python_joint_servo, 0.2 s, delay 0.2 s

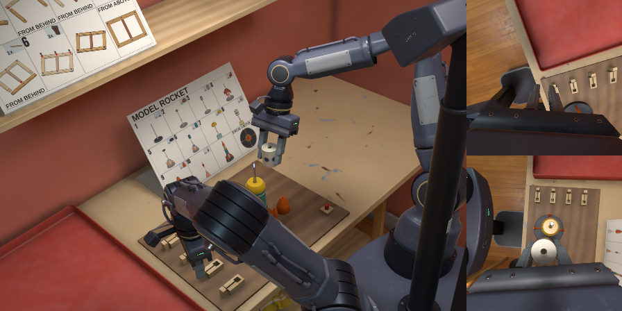R joints -5 27 21 91 -9 66 110, 449 -42 281, -6 33 -94, 99 16 0, 39. L joints 47 14 46 117 -36 58 -93, 370 280 190, 0 -1 -100, 93 -38 1, 17. Torso joints 539. Base. Camera -367 759 1167, 61 -51 -61, -69 -72 -8
right.servo_j([-0.094, 0.476, 0.361, 1.593, -0.163, 1.159, 1.913])
right.gripper.move(0.039)
left.servo_j([0.816, 0.246, 0.810, 2.042, -0.625, 1.012, -1.619])
left.gripper.move(0.017)
torso.move(0.539)
base.move(0.000, 0.000, 0.000)

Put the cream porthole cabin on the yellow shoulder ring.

right.servo_j([-0.175, 0.488, 0.352, 1.457, -0.161, 1.257, 2.029])
right.gripper.move(0.029)
